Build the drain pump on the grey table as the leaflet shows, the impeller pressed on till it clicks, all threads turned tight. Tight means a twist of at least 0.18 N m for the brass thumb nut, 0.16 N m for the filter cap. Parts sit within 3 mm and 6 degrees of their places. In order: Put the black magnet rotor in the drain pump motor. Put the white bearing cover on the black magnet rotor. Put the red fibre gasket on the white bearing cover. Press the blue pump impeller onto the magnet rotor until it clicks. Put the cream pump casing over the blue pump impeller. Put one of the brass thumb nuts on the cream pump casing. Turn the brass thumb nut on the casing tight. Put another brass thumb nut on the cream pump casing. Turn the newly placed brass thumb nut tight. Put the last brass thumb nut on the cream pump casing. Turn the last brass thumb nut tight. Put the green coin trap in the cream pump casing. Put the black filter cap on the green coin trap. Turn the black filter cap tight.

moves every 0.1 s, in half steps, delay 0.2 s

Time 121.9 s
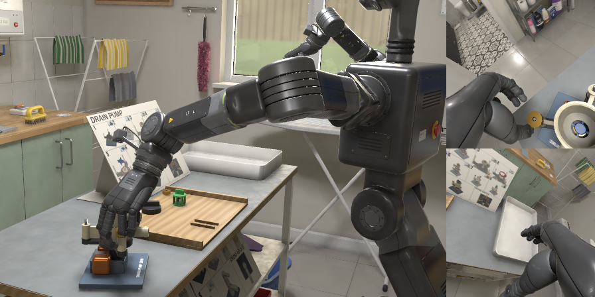C514 R558546669500600500421500562096t515488623i521606624m504606625r487607622l472604602e633533698 L449607487495599513554492584036t512481625i523430625m506430626r490460566l479461560e526528460

L471498516t506494499
L478496527t507498499
L489498535t507502500
L499498536t506506501
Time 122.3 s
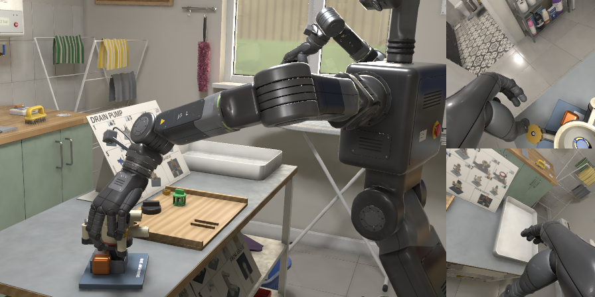C514 R558546669500600500421500562096t515488623i521606624m504606625r487607622l472604602e633533698 L444607487495599513554492584024t512469623i523430625m506430626r490460566l479461560e523532462

L511500532t503509502
L521500523t500511502
L528500512t498509502
L530498500t497507501
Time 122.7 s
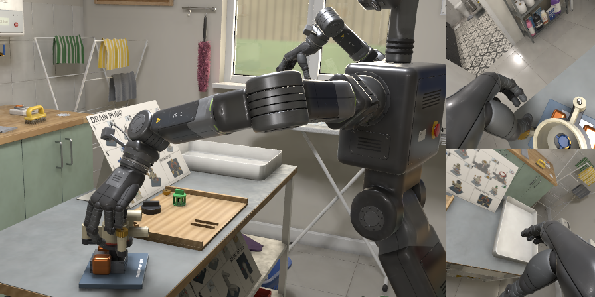C514 R558546669500600500421500562096t515488623i521606624m504606625r487607622l472604602e633533698 L444607493495599513554492584027t520472623i523430625m506430626r490460566l479461560e521533463

Lt496504501
L509496497t496501500
L502498502t496499500
Lt497497500
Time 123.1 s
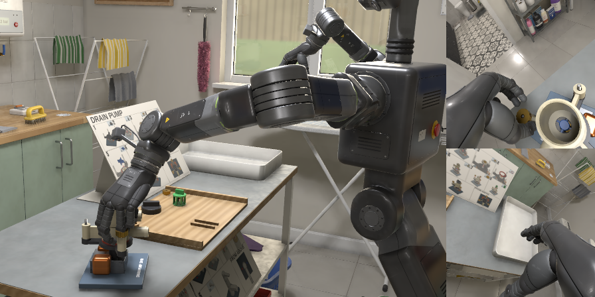C514 R558546669500600500421500562096t515488623i521606624m504606625r487607622l472604602e633533698 L449607493495599513554492584036t517481625i523430625m506430626r490460566l479461560e523531462

Lt498497500
L503494507t499496500
L508492513t499496499
L508492515t501498500i500503501m500506500
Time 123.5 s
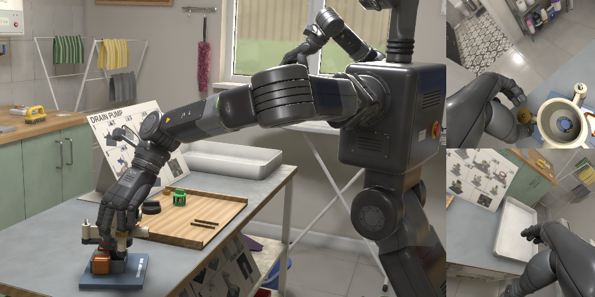C514 R558546669500600500421500562096t515488623i521606624m504606625r487607622l472604602e633533698 L449607493495599513554492584035t514480625i523430625m506430626r490460566l479461560e523531462

Lt501500500
L503496505i500504501m500506500
Li500506500m500506500
L502498502i500507500m500501500
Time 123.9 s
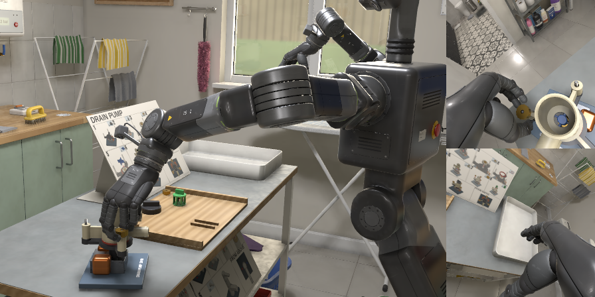C514 R558546669500600500421500562096t515488623i521606624m504606625r487607622l472604602e633533698 L450606495495599513554492584029t515478625i523432626m506435626r490460566l479461560e523531462

Li500507499m500500499
Lt501495499i500503499m500504498
Lt501486497i499506497m500508497r500500498l500499498
Lt502477494i498510496m500512496r500500497l501500497
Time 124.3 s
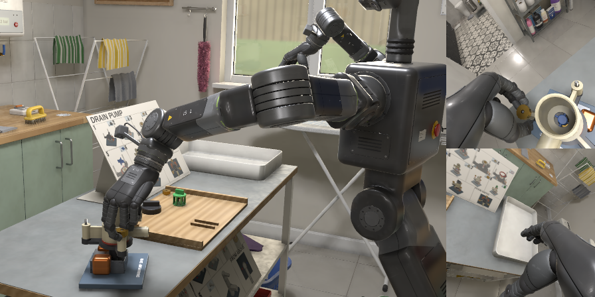C514 R558546669500600500421500562096t515488623i521606624m504606625r487607622l472604602e633533698 L450606495495599513554492584026t515478625i524438626m506436626r490460566l479461560e523531462

Lt503474491i498514495m499515494l501499497
L501496504500502500500r500500497l501499497
Li498514495m499515493r500500497
L502496502500518502500t502476491r500500497l500500498
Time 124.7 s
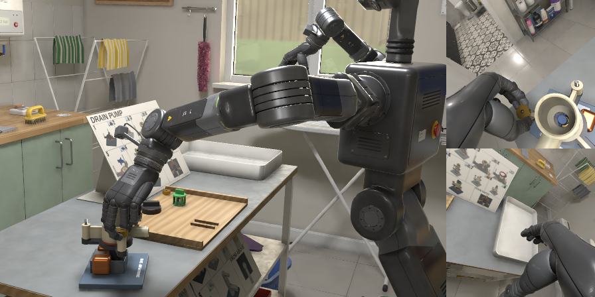C514 R558546669500600500421500562096t515488623i521606624m504606625r487607622l472604602e633533698 L450606495495599513554492584016t515470624i524439625m505438625r490460563l479460557e523531462

L502496502497540506500r500500497l500500498
L502496502497554508500
L502496502497558508500r500499497l500499498
L502496502499558508500
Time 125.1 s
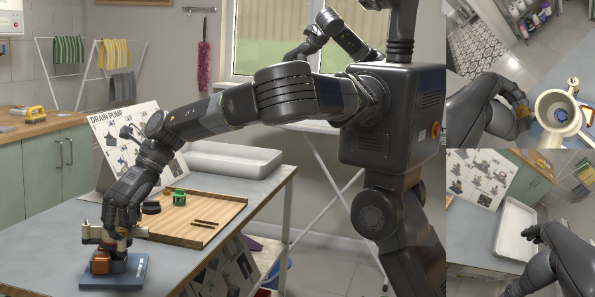C514 R558546669500600500421500562096t515488623i521606624m504606625r487607622l472604602e633533698 L450606495495599512568495573015t516470623i524440625m504439625r490460560l479460554e527527460

L502496502497558508500e532474489
L502496502497560508500r500499498l500499498
L501496504497558508500
L501496504499558508500
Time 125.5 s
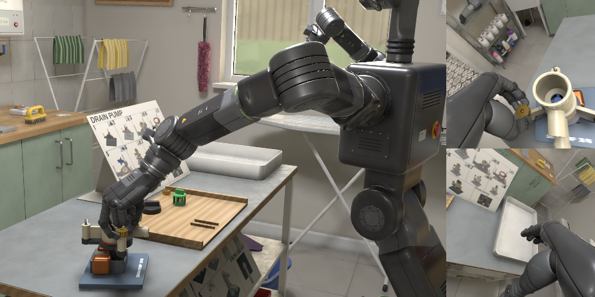C514 R558546669500600500421500562096t515488623i521606624m504606625r487607622l472604602e633533698 L450606495495599512592500540015t516469623i524440625m504439625r490459558l478459552e533521458

L501496504499558508500t500478492i497514495r499498499
L501496504499550508500
L501496504497534506500
L501496504499524504500
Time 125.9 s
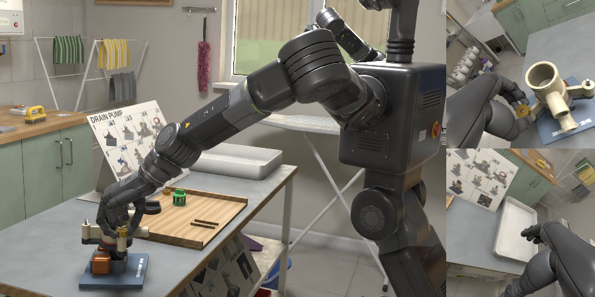C514 R558546669500600500421500562096t515488623i521606624m504606625r487607622l472604602e633533698 L450606495495599513600505500015t517469623i524439625m504439625r490457556l478458551e534515459

L500496502499520504500t498478492i497515494m501515493
L496494497497518508500e470454540
L498494502497522506500e455442560
L499496504499538504500t496477491m501513494e440444576
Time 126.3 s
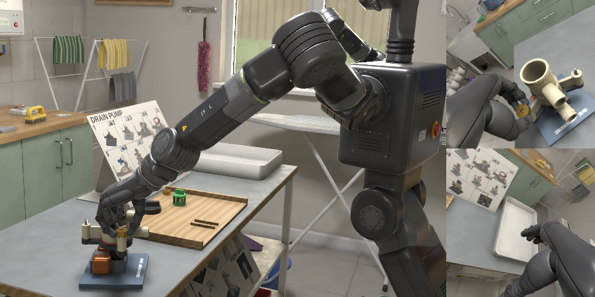C514 R558546669500600500421500562096t515488623i521606624m504606625r487607622l472604602e633533698 L450606495495599513598507483015t518469623i524439625m504440625r490457556l478458551e530508464

L499496506499548506500
L501496504499536504500t494477491
L501496504500516502500
hold
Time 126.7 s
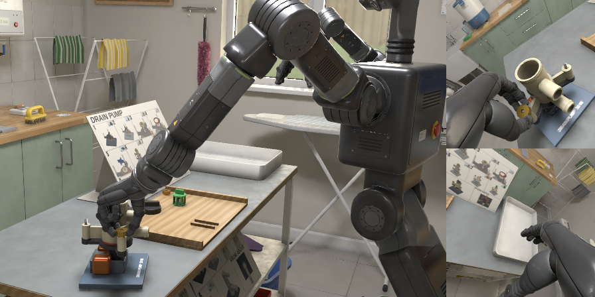C514 R558546669500600500421500562096t515488623i521606624m504606625r487607622l472604602e633533698 L450606495495599512591510459015t519470623i523440625m505440626r490457556l478458551e521501476

hold
Lt493477491i498513495
L502498502t496488497i499506498m500507497
L502498500500500500500t501500500i501500500m500501500
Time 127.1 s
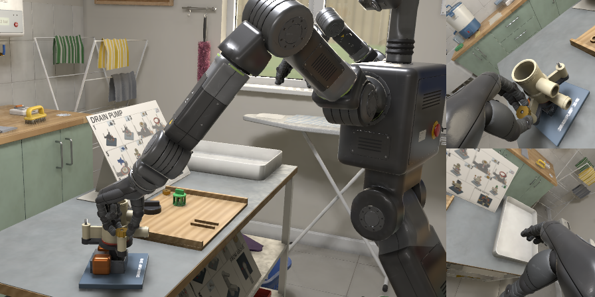C514 R558546669500600500421500562096t515488623i521606624m504606625r487607622l472604602e633533698 L450606495495599513589510456015t518470623i523440625m505440626r490457556l478458551e521501476

L502498500500494500500t500501500i500499500m500499500
L502498500500484498500t500501500i500498500m500498500
L502498502500478498500t499502500i499498500
L502498500500476498500t499502500i500497500m500498500
L500498500502476498500t500504500i500497500m500496500e522512475
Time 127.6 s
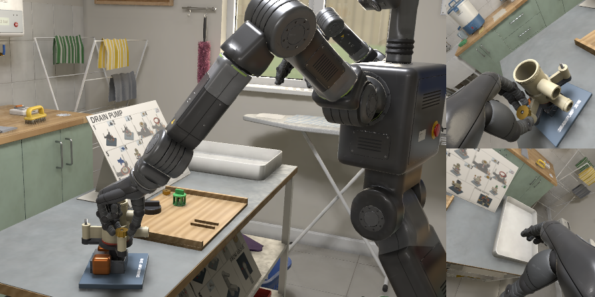C514 R558546669500600500421500562096t515488623i521606624m504606625r487607622l472604602e633533698 L450606495494599512594509467021t519473624i523438625m505437626r490457556l478458551e523501474

L502498500503476496500t500502500m500497500
L502498500501476496500t499500500i500497500m500496499r500501502l500501501
L504498503501476496500t498499500i500497500m501497499r501504504l501502505
L503498505501472496500t497499500r500501505l500501504e536558451
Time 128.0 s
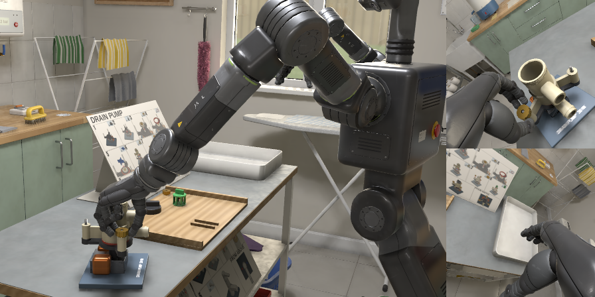C514 R558546669500600500421500562096t515488623i521606624m504606625r487607622l472604602e633533698 L450606495495599513598508481026t518475624i523435625m505434626r490457556l478458551e529506467

L502498502501452494500r500501503l501502504
L498496502503432492500r500499504l500501504
L497496506505416491500l501501504
L500498502504406488500r500499503
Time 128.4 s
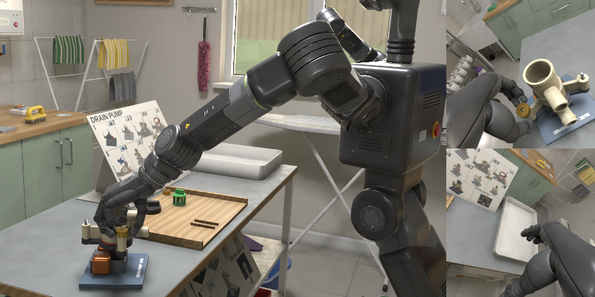C514 R558546669500600500421500562096t515488623i521606624m504606625r487607622l472604602e633533698 L450606495495599513599504513028t516475624i523432625m506431625r490459561l478461556e535518458

L500498502504400486500r500500502
L500498502504398486500l500500501
L500498502504420488500t499497500i500504500m500505500r500501502
L502500502501458494500
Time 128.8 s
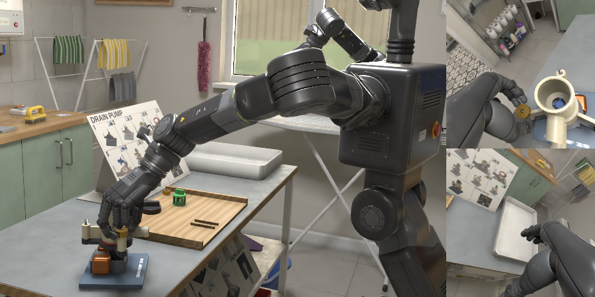C514 R558546669500600500421500562096t515488623i521606624m504606625r487607622l472604602e633533698 L450606495494599513569494572028t516475624i523432625m506431625r490459565l479461559e527528460

Li500504500m500505500r500501501
Lt500497500i500504500m500505500
Lt500502500i500504500m501500500
L502498502t500497500i500502500m500502499
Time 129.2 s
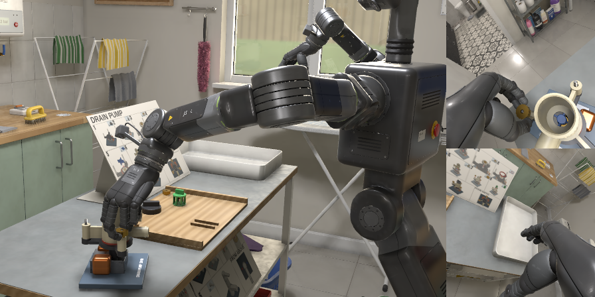C514 R558546669500600500421500562096t515488623i521606624m504606625r487607622l472604602e633533698 L450606495494599513554493584021t515472624i523436625m506436626r490460566l479461560e523531461

Lt501486496i499506498m500507497r500500498l500500498
Lt502480494i499509497m499510496r500500497l501500497
Lr500500497
L502498502500504500500t502482494i498510496m499510496r500500497l501499497
L502498502500522502500t502481494i498511496r500500497
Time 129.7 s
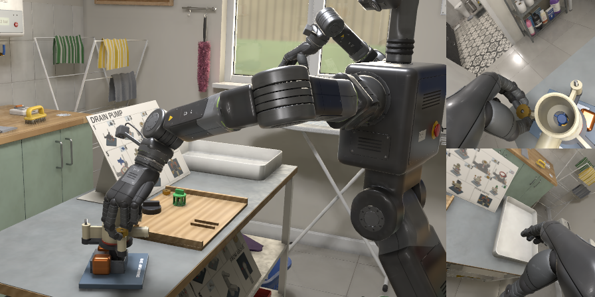C514 R558546669500600500421500562096t515488623i521606624m504606625r487607622l472604602e633533698 L450606495494599513554493584018t515471624i524438625m506437625r490460564l479461557e523531461

L502496502497540504500m500511496r500500497l500500498
L502496502497550506500t502480494r500500497l500500498
L502496502497550508500i498512496l500500498
L501496504499550508500t499477492i498513496m500510496r500499497l500499498
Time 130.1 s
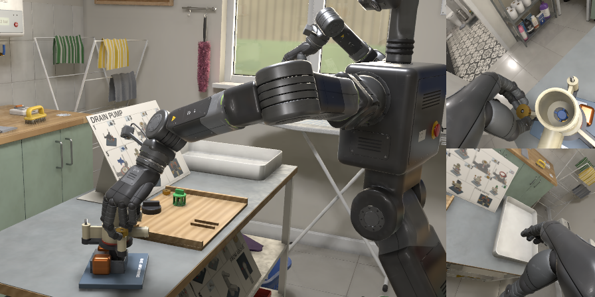C514 R558546669500600500421500562096t515488623i521606624m504606625r487607622l472604602e633533698 L450606495495599512569494572017t517470624i524438625m506439625r490460560l479460555e527527460

L501496504499552508500t498475490i498515495m500511495l500499498
L499496506497552506500t496475491
L499496506497552508500t495476491r499499499l500499499
L499496506499552508500
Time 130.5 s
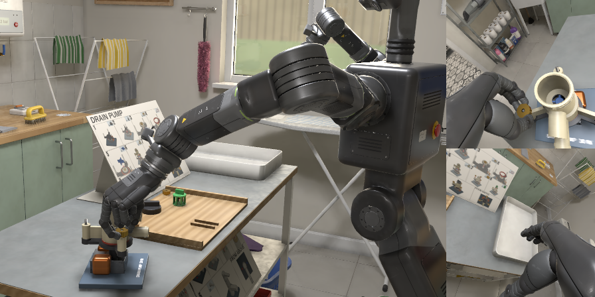C514 R558546669500600500421500562096t515488623i521606624m504606625r487607622l472604602e633533698 L450606495495599513590499544015t520469624i524438625m506440625r491459557l479459552e532521458

L499496506499550508500
L499496508499540506500t493476490r500498499
L499496508499528504500
L501496508500520502500
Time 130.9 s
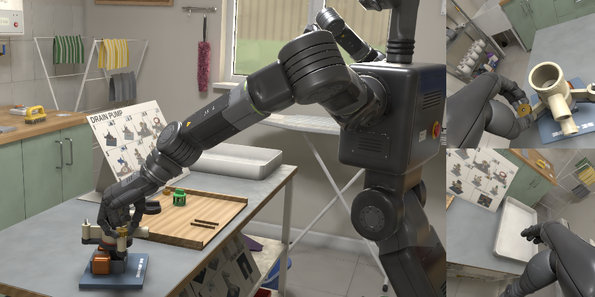C514 R558546669500600500421500562096t515488623i521606624m504606625r487607622l472604602e633533698 L450606494495599512599504511014t521469624i525438625m506441624r490458557l478459551e535517459

L499496510500518502500t491477491m500509496
L499498504500496500500
Lt490477491i497516494
hold
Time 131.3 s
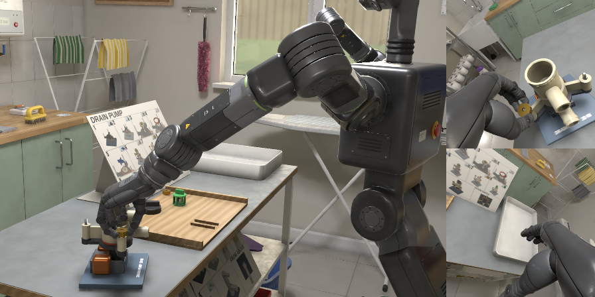C514 R558546669500600500421500562096t515488623i521606624m504606625r487607622l472604602e633533698 L450606494495599512600505499014t521468624i525437626m505441624r490457556l478459551e534515459

Lt490477490
L499498504
L499498506500498500500t495486495i498509497m501506497
L499496508502490498500t500497500i500502500m500501500
L499496510502486498500t501500500i500499500m500499500
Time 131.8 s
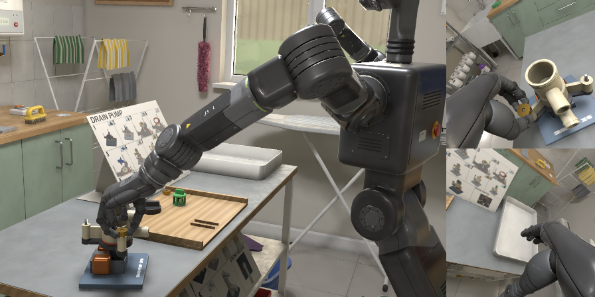C514 R558546669500600500421500562096t515488623i521606624m504606625r487607622l472604602e633533698 L450606494495599512600505504015t519469624i525438625m505441625r490457556l478459551e535516459

L499496510502486498500t500501500i500498500m500498500
L499494508502490498500t500501500i500498500m500498500
L499486506t500502500i500497500m500497500
L501478504500498500500t499505500i500495500m500493500r500502502l500501501
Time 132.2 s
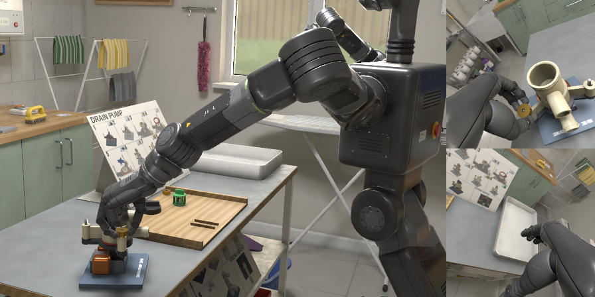C514 R558546669500600500421500562096t515488623i521606624m504606625r487607622l472604602e633533698 L450606495495599513599504513019t519471624i525436626m505439625r490457556l478459551e535518458

L502468498t497505500i499496500m501493500r500503504l501503503
L503464494t497502500r500502507l501502505
L503466494t497500500m501499500
L502474498r500500504l500500502
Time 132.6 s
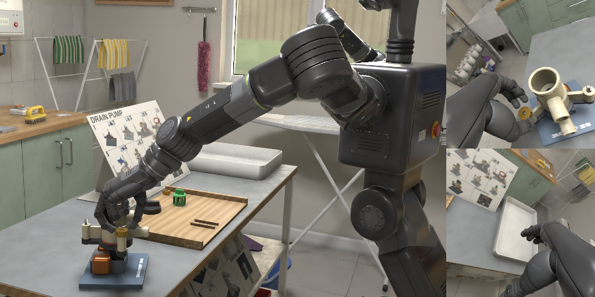C514 R558546669500600500421500562096t515488623i521606624m504606625r487607622l472604602e633533698 L450602495495599513599504514030t518476624i524431626m505431625r490459559l479461553e536514459

L502486502l500500502
Lr500500502
Lr500500502l500500502
Lr500500502
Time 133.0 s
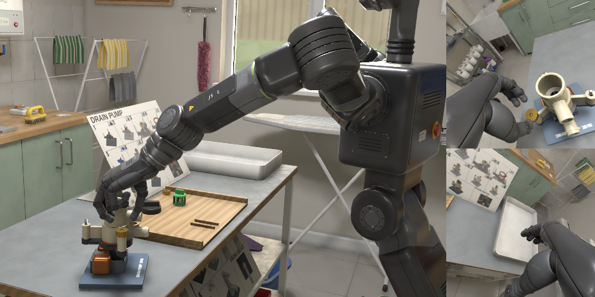C514 R558546669500600500421500562096t515488623i521606624m504606625r487607622l472604602e633533698 L450598494495599513599503514030t515476624i524431626m506431625r490460564l479461557e538512459

Ll500500502
L500486500
L500472502
L501452504
L502438510
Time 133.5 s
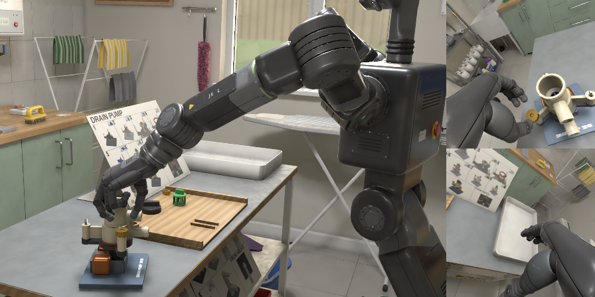C514 R558546669500600500421500562096t515488623i521606624m504606625r487607622l472604602e633533698 L450595494495599513599504514030t515476624i524431626m506431625r490460566l478461560e539511459

L505436533498502500500
L511448564498506500500
L513476591498508500500
L513506603498508500500
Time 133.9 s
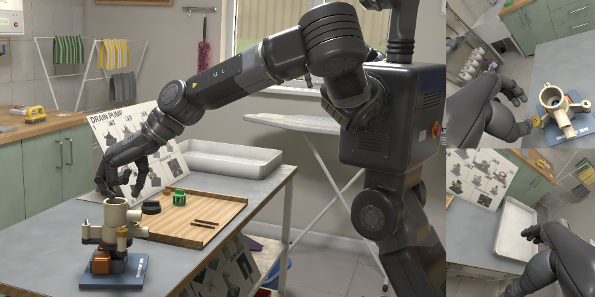C514 R558546669500600500421500562096t515488623i521606624m504606625r487607622l472604602e633533698 L452583503495599512599504512030t515476624i524431626m506431625r490460566l478461560e541507460

L514524609498508500500
L514530609498510500500
L516530612498510500500
L516530610496512499500
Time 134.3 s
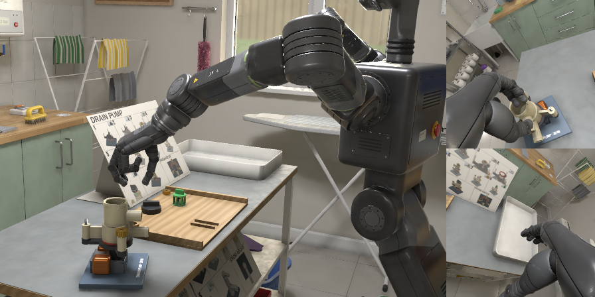C514 R558546669500600500421500562096t515488623i521606624m504606625r487607622l472604602e633533698 L454587521496599511600504507030t515476624i524431626m506431625r490460566l478461560e531515461

L516528610496512499500
L514528607496512499500
L516530610498512500500
L516530610496514499500
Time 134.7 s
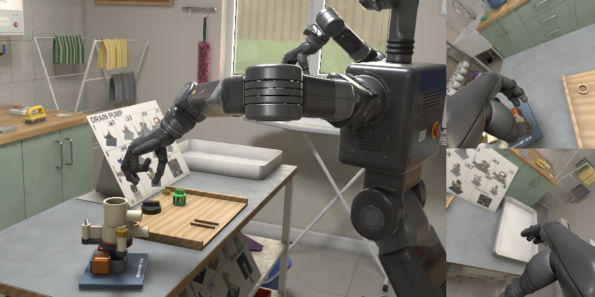C514 R558546669500600500421500562096t515488623i521606624m504606625r487607622l472604602e633533698 L457593543497600509600503498030t515476624i524431626m506431625r490460566l478461560e516537466

L516530610496514499500
L518530610496514499500
L518530610496514499500e461582597
L518528610496514501500
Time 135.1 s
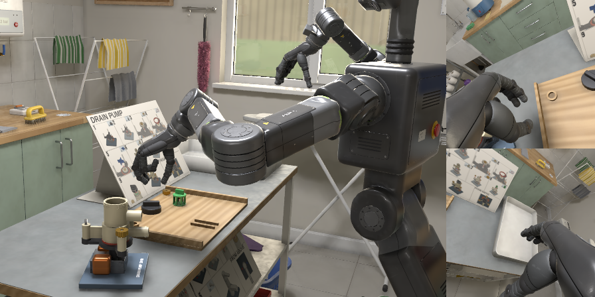C514 R558546669500600500421500562096t515488623i521606624m504606625r487607622l472604602e633533698 L460600565499600507599502489030t515476624i524431626m506431625r490460566l478461560e505565483

L516528608496512501500
L516530608498512500500
L516530608498512500500
L517528606498512500500
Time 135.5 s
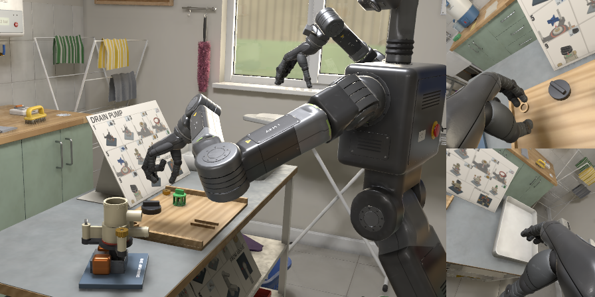C514 R558546669500600500421500562096t515488623i521606624m504606625r487607622l472604602e633533698 L463606587499600504598501480030t515476624i524431626m506431625r490460566l478461560e499577504

L518528606498512502500
L517528604498510502500
L517526600498510500500e503510589
L515524591498508500500e504504581
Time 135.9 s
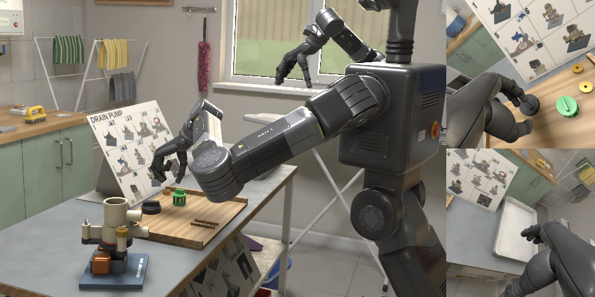C514 R558546670500600500421500562096t515488623i521606624m504606625r487607622l472604602e633533698 L466612609500600502596501472030t515476624i524431626m506431625r490460566l478461560e498584524

L512522579500506500500
L512520569500506502500
L509514558
L509514550500504500500
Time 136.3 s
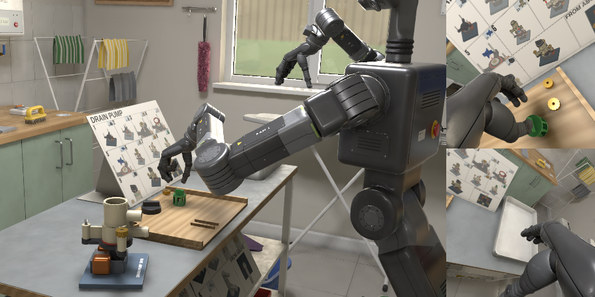C514 R558546670500600500421500562096t515488623i521606624m504606625r487607622l472604602e633533698 L468617626500600500595500467030t515476624i524431626m506431625r490460566l478461560e500584540

L505516533
L504518517
L501514504
L500506498
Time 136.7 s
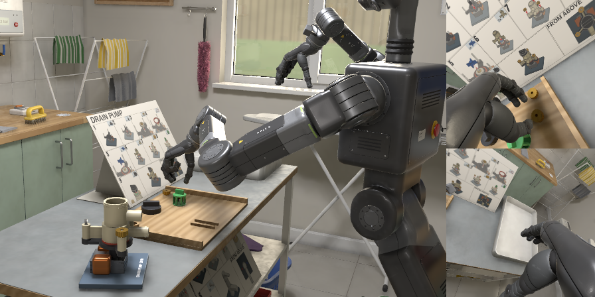C514 R558546670500600500421500562096t515488623i521606624m504606625r487607622l472604602e633533698 L469621634501600500594499466030t515476624i524431626m506431625r490460566l478461560e502585547

hold
hold
hold
hold
hold
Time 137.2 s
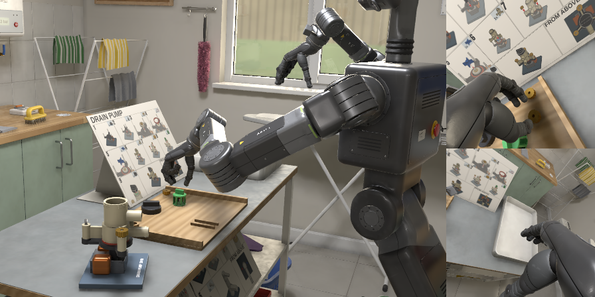C514 R558546670500600500421500562096t515488623i521606624m504606625r487607622l472604602e633533698 L469622634500600500594500466030t515476624i524431626m506431625r490460566l478461560e502586547

L501498494
hold
L501498494
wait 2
L502500498
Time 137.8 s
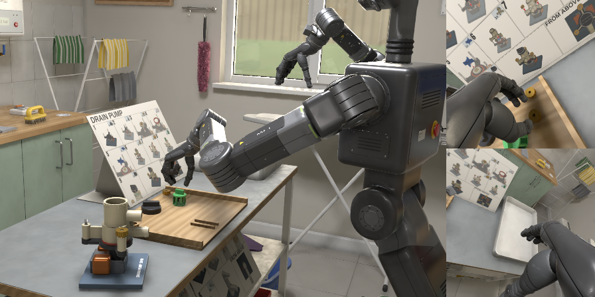C514 R558546670500600500421500562096t515488623i521606624m504606625r487607622l472604602e633533698 L469622633500600500594500466030t515476624i524431626m506431625r490460566l478461560e502586546

L502508498
L502520500
L502528500
L502530498
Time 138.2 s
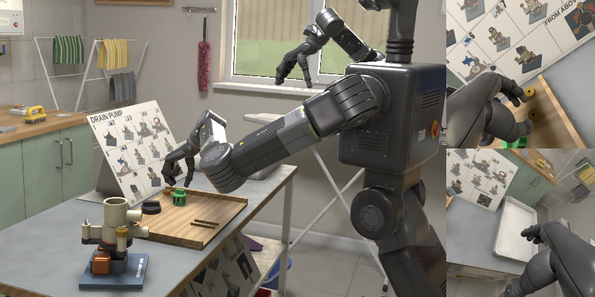C514 R558546670500600500421500562096t515488623i521606624m504606625r487607622l472604602e633533698 L469624633500600500594500466030t515476624i524431626m506431625r490460566l478461560e502586546

L502528498
L502524498
L502518498
L500512498
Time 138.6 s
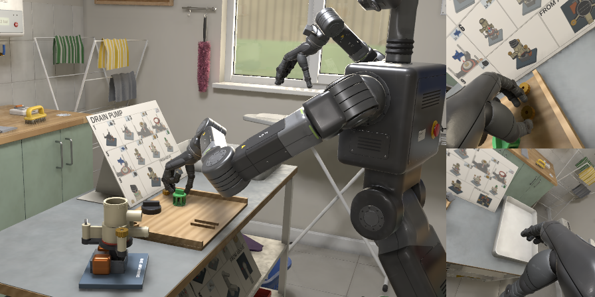C514 R558546670500600500421500562096t515488623i521606624m504606625r487607622l472604602e633533698 L470630633500600500594500466030t515476624i524431626m506431625r490460566l478461560e504589546

hold
hold
hold
L502498498t500496500i500506500m500505500
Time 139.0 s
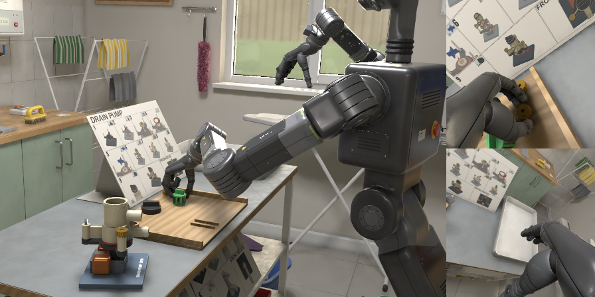C514 R558546670500600500421500562096t515488623i521606624m504606625r487607622l472604602e633533698 L469632633500600500594500466030t515476624i524431626m506431625r490460566l478461560e504589546

hold
Lt500496500i500507499m500505500
L500498498t500496500i500507499m500505500
Lt500501500i499502500m500505500
Lm500505500
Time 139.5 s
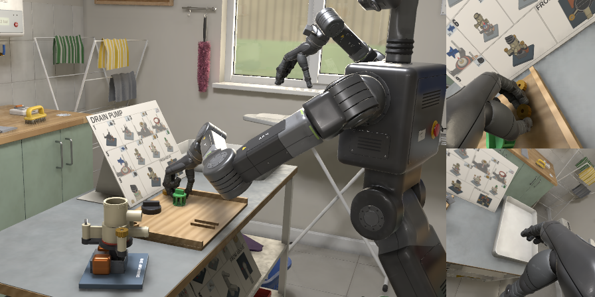C514 R558546670500600500421500562096t515488623i521606624m504606625r487607622l472604602e633533698 L470632634500600500594500466020t515472624i524437626m506437625r490460566l478461560e504590546

Lt500496499i499502499m500501499
Lt500490498i500505499m500501499r500500498l501500498
Li500504499r500500497
Lm500502499l501499497
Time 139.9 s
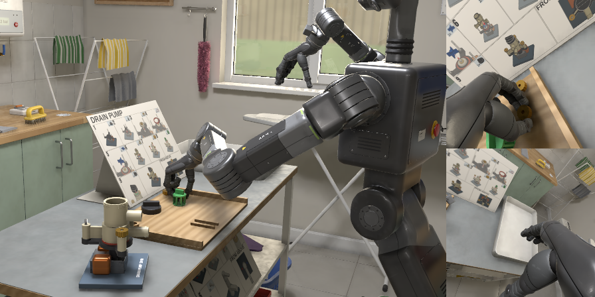C514 R558546670500600500421500562096t515488623i521606624m504606625r487607622l472604602e633533698 L470632634500600500594500466019t515473624i524438626m506438625r490460566l478461559e504589546

Lt501492498i499505498m500503498r500500497
Lt502492498r500500497l501500498
Lr500500497l500500498
hold
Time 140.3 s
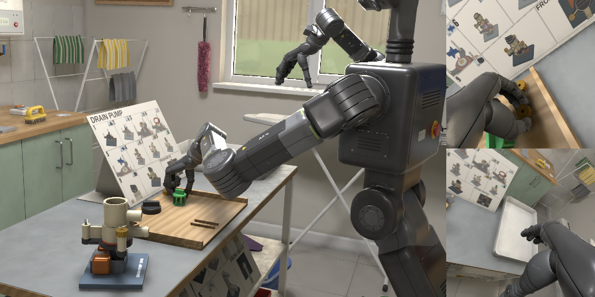C514 R558546670500600500421500562096t515488623i521606624m504606625r487607622l472604602e633533698 L470632633500600500594500466018t515472624i524438625m506438625r490460562l479460556e504590546

Lr500500497l500500498
hold
Lr500499498l500499498
L500494498
L500482498
L500466498r499499499l500499499
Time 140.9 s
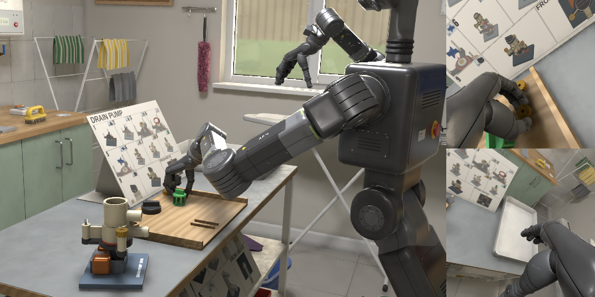C514 R558546670500600500421500562096t515488623i521606624m504606625r487607622l472604602e633533698 L470632633500600500594500466018t515472624i524438625m506438625r490459558l479460553e504589546

L499446492e482478495
L495434481
L485434453500502500500r500499499
L475442423
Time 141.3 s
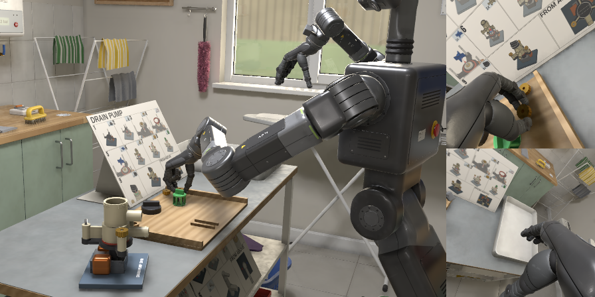C514 R558546670500600500421500562096t515488623i521606624m504606625r487607622l472604602e633533698 L469625633500600500594500466018t515472624i524438625m506438625r490458557l478459552e502586545

L468456400500502500500t501491498
L466464392500502500500t501490497i499506498m500503499r500499499l500500499
L464468389t502489497m500504499e487474397
L462470387498502500500m500503499e493468396
